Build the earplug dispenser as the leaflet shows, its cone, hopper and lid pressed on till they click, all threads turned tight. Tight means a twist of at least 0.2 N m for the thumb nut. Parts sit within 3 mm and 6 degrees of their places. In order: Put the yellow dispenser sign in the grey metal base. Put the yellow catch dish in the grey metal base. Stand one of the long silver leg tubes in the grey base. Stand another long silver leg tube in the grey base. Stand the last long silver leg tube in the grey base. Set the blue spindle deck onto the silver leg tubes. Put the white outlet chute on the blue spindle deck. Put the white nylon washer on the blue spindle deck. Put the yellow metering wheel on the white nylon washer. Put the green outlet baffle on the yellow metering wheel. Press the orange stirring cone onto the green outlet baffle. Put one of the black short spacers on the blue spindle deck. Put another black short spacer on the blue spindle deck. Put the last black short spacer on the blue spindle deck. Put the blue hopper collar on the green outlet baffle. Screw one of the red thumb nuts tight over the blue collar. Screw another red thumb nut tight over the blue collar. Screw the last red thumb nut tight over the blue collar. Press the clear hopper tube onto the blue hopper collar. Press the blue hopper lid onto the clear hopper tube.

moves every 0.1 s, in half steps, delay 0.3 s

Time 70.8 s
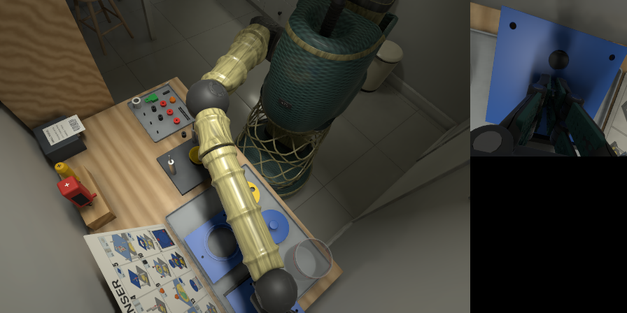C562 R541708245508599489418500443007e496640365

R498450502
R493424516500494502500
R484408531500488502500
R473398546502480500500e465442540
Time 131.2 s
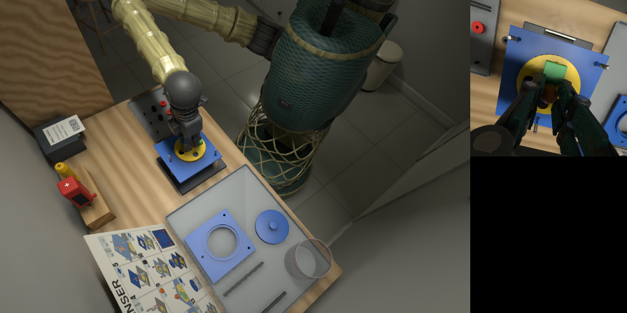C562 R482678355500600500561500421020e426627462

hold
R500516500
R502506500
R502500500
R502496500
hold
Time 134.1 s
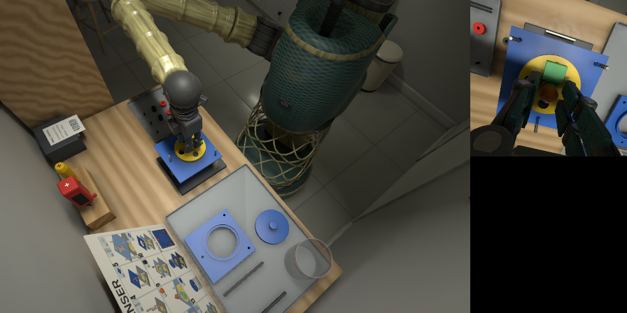C562 R482676355500600500561500421033e427626462

R490482529507538490506
R485492543509554487500
R482498551507566482500
R482506555506570478500
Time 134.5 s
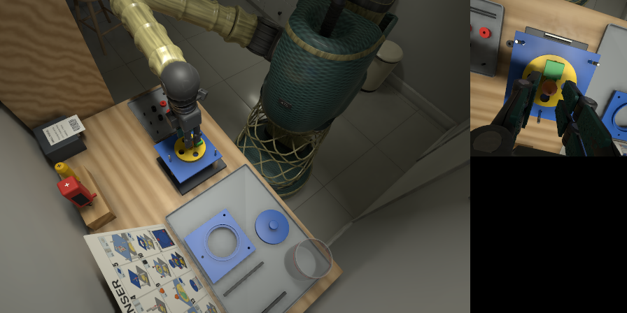C562 R481670357503600502553499415033e427624466

R482514555504570478500
R482522553500570478500
R482530551497570480500
R480542553495570480500
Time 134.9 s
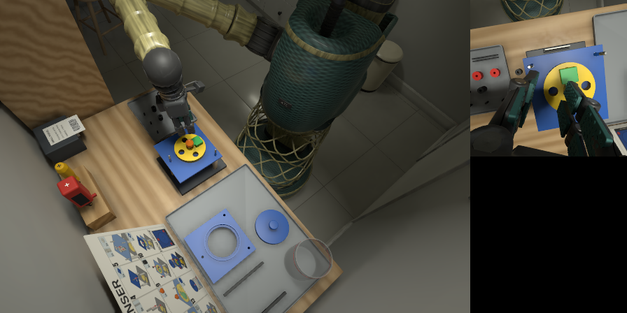C562 R478670369519598501506500400038e424628483

R482552551491568481500
R485562543491560483500
R488570533493546487500
R493572518496526494500e501556548
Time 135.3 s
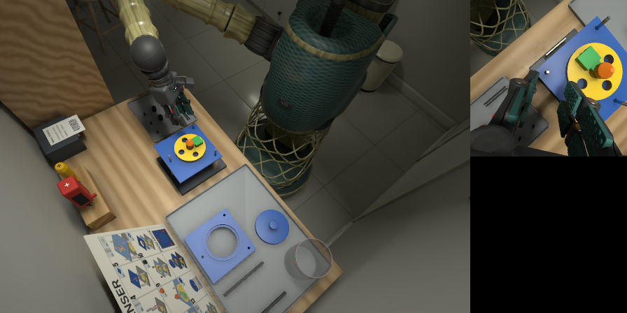C562 R473679380530594484454500411038e423641508

R500568504498508500500e497536518
R502560498
R502546498
R500522500
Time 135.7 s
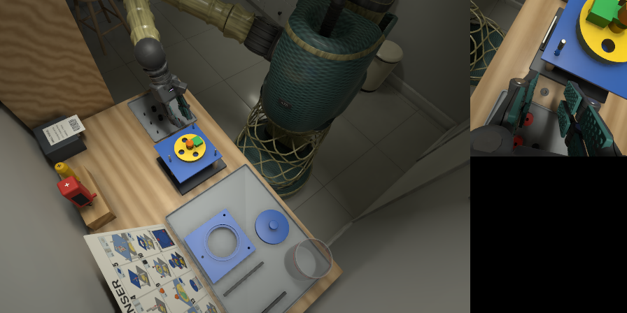C562 R471694386531590471431500428039e424652520

R500506502
R502500500
hold
hold
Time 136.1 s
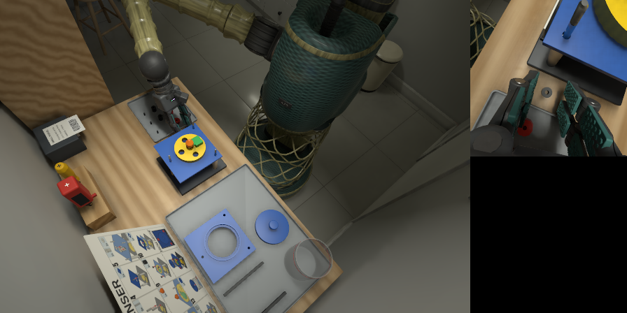C562 R471702386531591471431500428039e424654520

hold
R504514494500500500490
R509528491
R511534489
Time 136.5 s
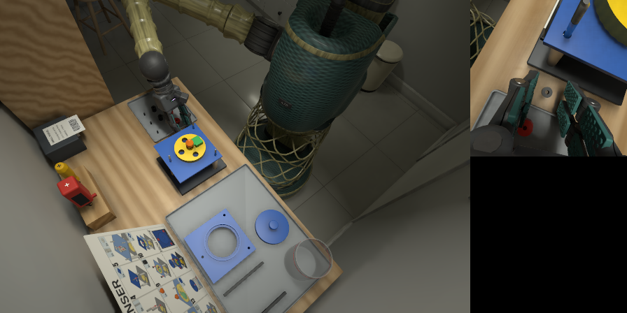C562 R471702386530591471431500428039e424654520

R511528489
R509520493
R504512496
hold
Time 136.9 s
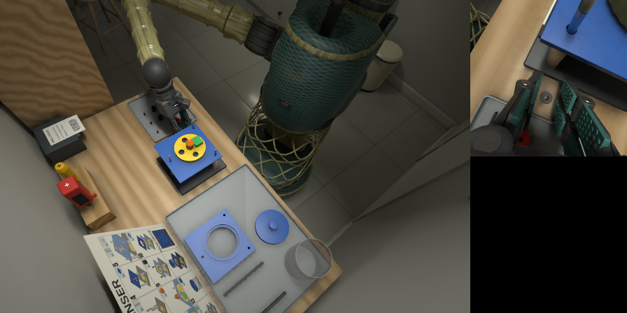C562 R473708384531591471431500428029e423654517

hold
R500498500500500500472
hold
hold
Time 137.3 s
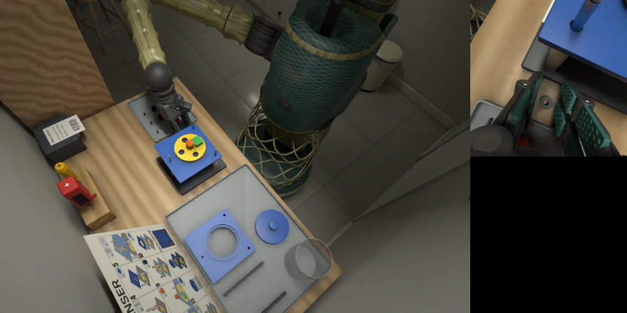C562 R473710383531591471431500428028e422654516

hold
hold
hold
R498486502
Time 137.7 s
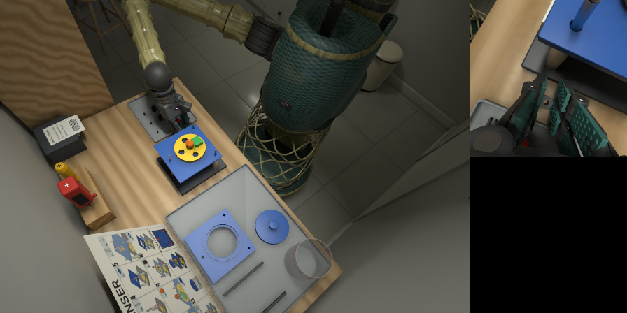C562 R473710384531591471431500428017e422654516

R493470508
R489454511
R489444513
R491432507
R500420500
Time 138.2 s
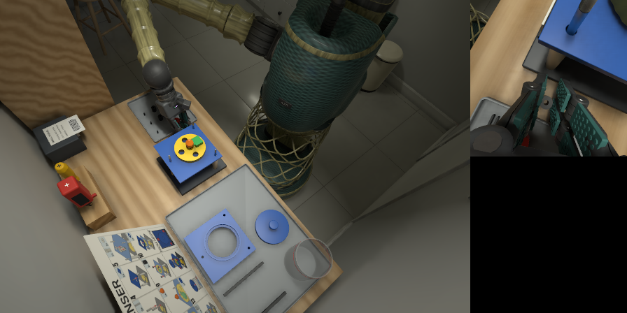C562 R472706385531591471431500428017e423654519

R517410487
R532406474
R545418465
R549436459e498454444
